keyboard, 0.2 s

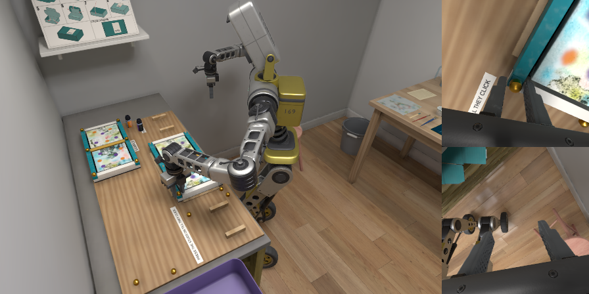R -62 811 1476, 0 100 0, -6 0 100, 66. L -180 880 786, 0 100 0, 74 1 67, 27. Base. Camera 944, -1 63 77, 100 1 0

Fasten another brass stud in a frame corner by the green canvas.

L> d5 s8 q3 z8
